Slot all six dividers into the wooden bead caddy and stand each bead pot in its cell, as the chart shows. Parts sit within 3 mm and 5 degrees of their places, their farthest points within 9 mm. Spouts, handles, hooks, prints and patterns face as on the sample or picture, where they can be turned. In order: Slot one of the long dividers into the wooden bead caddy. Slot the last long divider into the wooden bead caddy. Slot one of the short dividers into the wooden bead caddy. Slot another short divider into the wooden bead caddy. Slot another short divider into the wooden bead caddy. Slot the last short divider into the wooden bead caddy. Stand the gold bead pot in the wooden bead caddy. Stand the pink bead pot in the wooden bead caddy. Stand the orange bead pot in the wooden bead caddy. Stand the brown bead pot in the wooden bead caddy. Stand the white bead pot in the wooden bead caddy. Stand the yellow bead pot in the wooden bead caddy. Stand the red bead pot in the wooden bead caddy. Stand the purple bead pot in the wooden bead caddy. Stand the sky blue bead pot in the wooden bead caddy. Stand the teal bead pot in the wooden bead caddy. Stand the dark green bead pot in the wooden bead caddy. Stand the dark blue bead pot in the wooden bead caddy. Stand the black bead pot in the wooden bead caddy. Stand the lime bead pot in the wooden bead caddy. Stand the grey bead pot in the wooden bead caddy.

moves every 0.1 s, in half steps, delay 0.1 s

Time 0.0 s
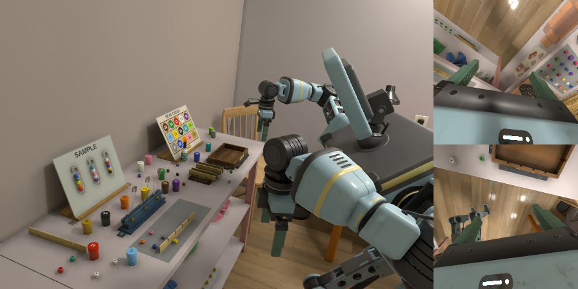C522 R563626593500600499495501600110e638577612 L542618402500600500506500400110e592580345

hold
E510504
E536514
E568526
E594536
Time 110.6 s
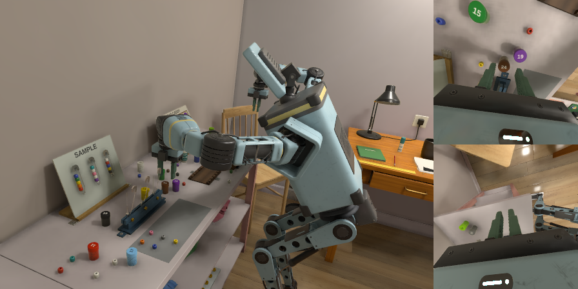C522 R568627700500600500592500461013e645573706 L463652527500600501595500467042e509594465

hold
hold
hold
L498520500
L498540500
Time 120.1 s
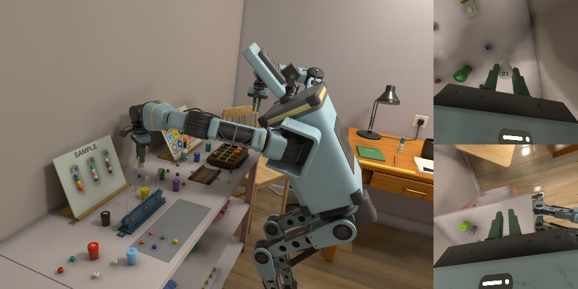C522 R568627700500600500592500461013e645573706 L430653567500600500444500583028e492593523

L585430536500528498500e516434463
L605456544500532498500
L616478549500534498500
L619492552500536498500
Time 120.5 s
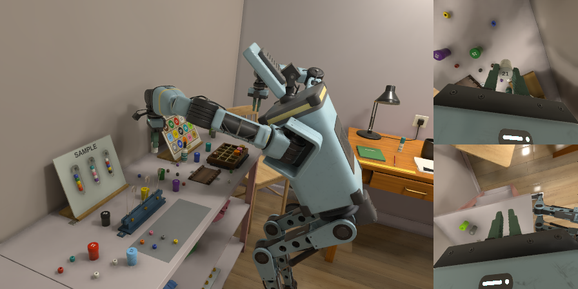C522 R568627700500600500592500461013e645572706 L446638575500600500462500593028e495580515

L617498554500538498500
L616502561502540498500
L613502565502540498500
L608502572500540498500
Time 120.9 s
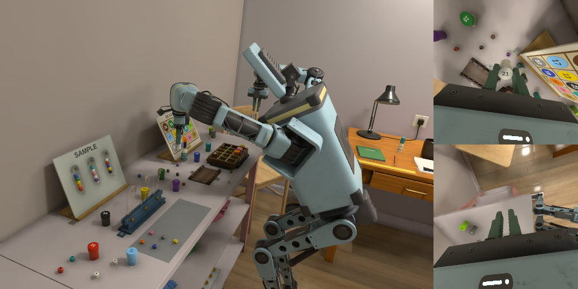C522 R568627700500600500592500461013e645573706 L471637586500600500489500599028e497575514

L601502578500540500500e508486559
L596502585500538500500e513486573
L593500589500536500500e515494585
L589504592500536498500e518504590
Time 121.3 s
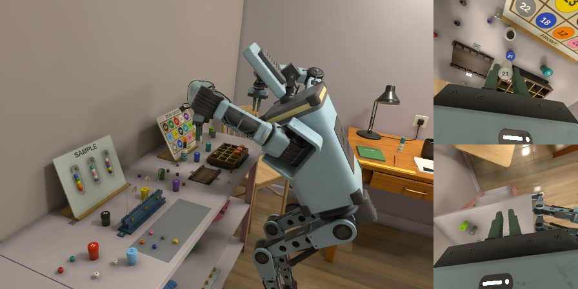C522 R568627700500600500592500461013e645572706 L493637603499600500518501598028e499572527

L585506593502534498500e525504593
L583512591502530500500
L578520588502526500500
L563536570500522500500
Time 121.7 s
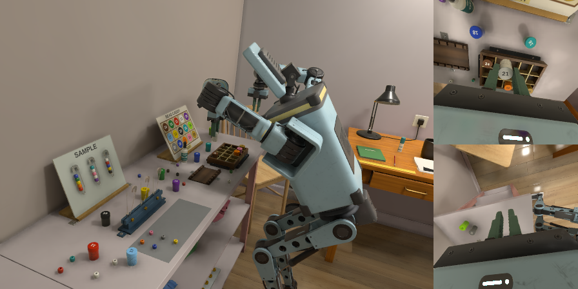C522 R568627700500600500592500461013e645572706 L511639622500600500542500591028e504573546

L546542551500516500500
L525540528
L510532512
L503518504
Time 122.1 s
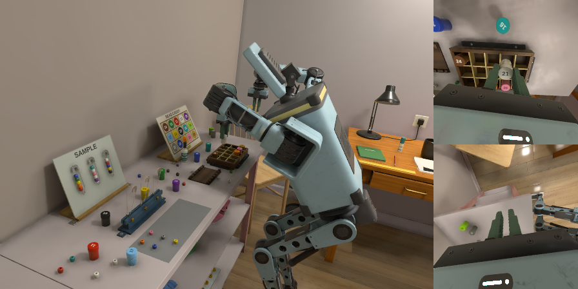C522 R568627700500600500592500461013e645572706 L522647634500600499553501585028e508579560

hold
hold
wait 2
L502512500
L502524500
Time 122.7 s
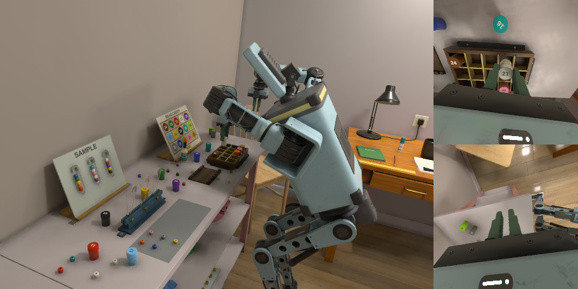C522 R568627700500600500592500461013e645572706 L522649634500600499552500585028e508580560

L504534499500502500500
L502536500
L502532500
L500524500
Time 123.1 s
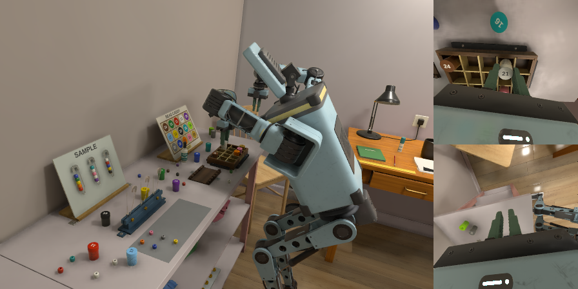C522 R568627700500600500592500461013e645572706 L523654634500600499553500585028e508583561

L500514500
L500508500500500500514
L500504500
hold
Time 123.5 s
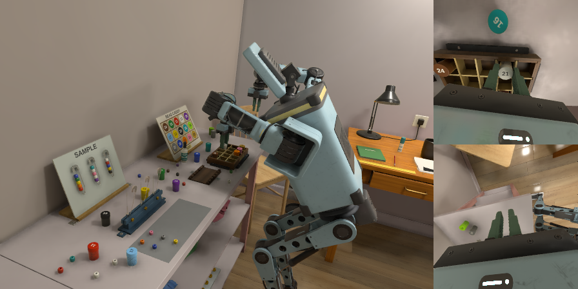C522 R568627700500600500592500461013e645572706 L523659634500600499553500585028e507585562

hold
hold
hold
L500480500
L495460495
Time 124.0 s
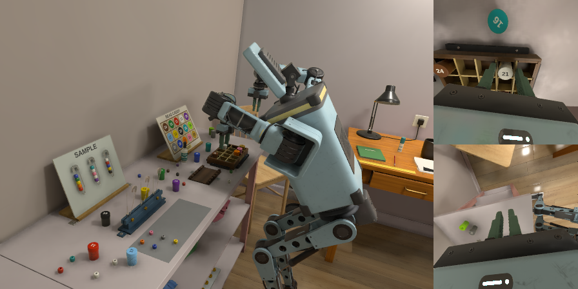C522 R568627700500600500592500461013e645572706 L523659634500600499553501585042e507585562

L478448469500498500500
L461450440498496498500
L444462414497494496500e466470413
L435480398497492496500e464478397
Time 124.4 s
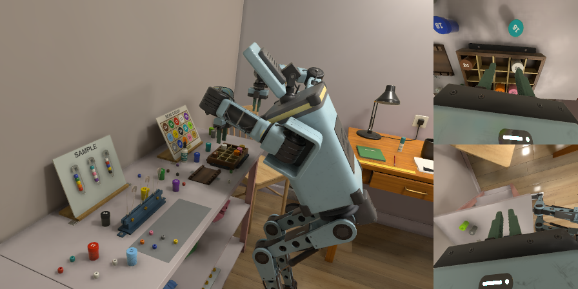C522 R568627700500600500592500461013e645572706 L517649626500600499551501586042e505580554

L432492390497492496500e464492389
L432498390497492494500e470500389
L432502390497492494500e479502392
L432502390497492496500
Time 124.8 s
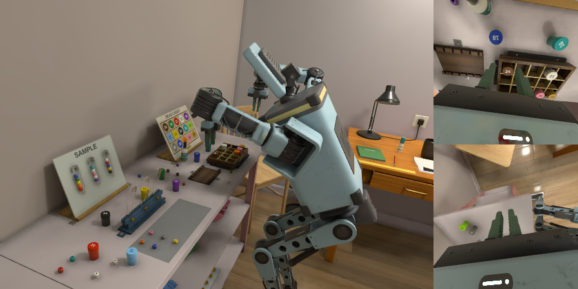C522 R568627700500600500592500461013e645573706 L502647603504600498546500589042e497577531

L432502390497492496500
L430502392497490494500
L430502392497490494500
L430502392497490494500
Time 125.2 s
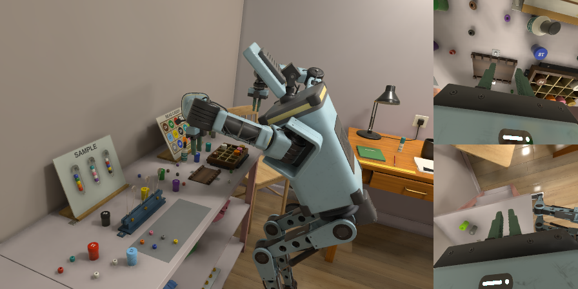C522 R568627700500600500592500461013e645572706 L487647579508600497540500592042e496579508

L430502391497492496500e515510422
L430504391497492496500
L432502392497492496500
L432502392497490496500
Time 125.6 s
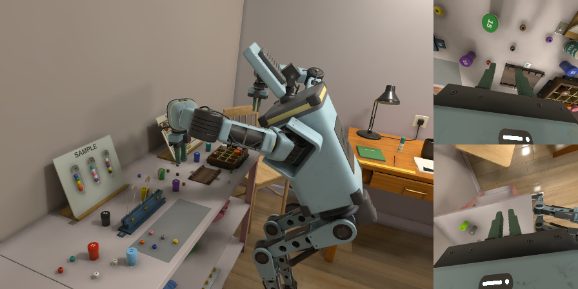C522 R568627700500600500592500461013e645573706 L472648555511599496534500594042e498583490

L430502392497492496500
L430502392497492496500e514514463
L430504392497492496500e511512472
L435506396497494496500e507512481
